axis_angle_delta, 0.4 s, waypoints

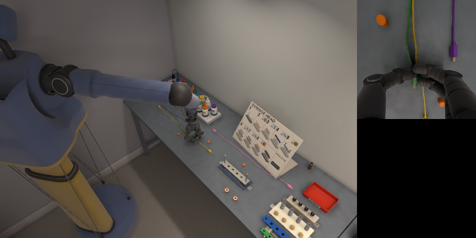R 388 -773 10, 0 1 -100, 68 -74 -1, 0, tips 0 -14 160, 15 2 159, -15 12 159. Base. Camera -764 -1083 1402, 67 24 -70, 23 -97 -10

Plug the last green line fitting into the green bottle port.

position: 8.8 5.5 11.6; rotation: -0.30 -0.89 -0.35 18.6; thumb: 0.0 2.2 -1.6; index: 0.0 -1.5 -1.1; middle: 0.0 -1.9 -1.0
base: 0.0 0.0 0.0
